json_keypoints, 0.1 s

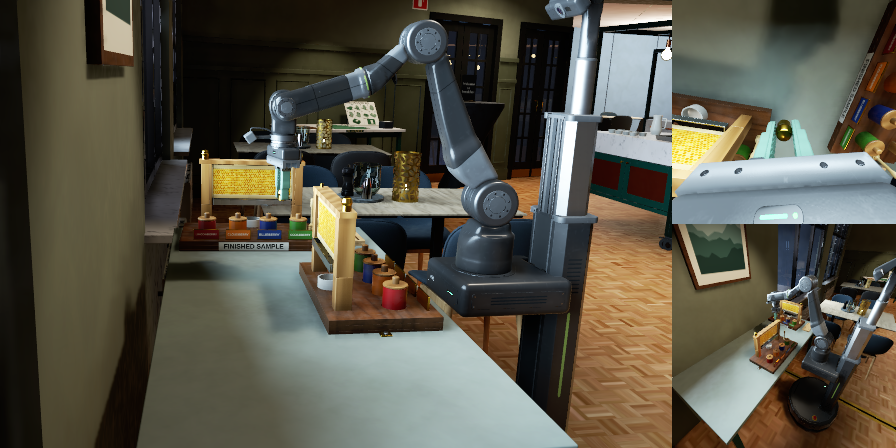R 581 -111 204, 0 0 -100, 24 -97 0, 21. Base. Camera 820 1559 503, -22 -95 -22, -98 21 4
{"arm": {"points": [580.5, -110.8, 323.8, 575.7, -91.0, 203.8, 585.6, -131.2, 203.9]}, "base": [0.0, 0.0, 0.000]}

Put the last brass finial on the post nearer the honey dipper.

{"arm": {"points": [555.4, -79.2, 367.2, 551.1, -63.6, 247.2, 558.7, -94.6, 247.2]}, "base": [-0.2, -0.2, 0.000]}
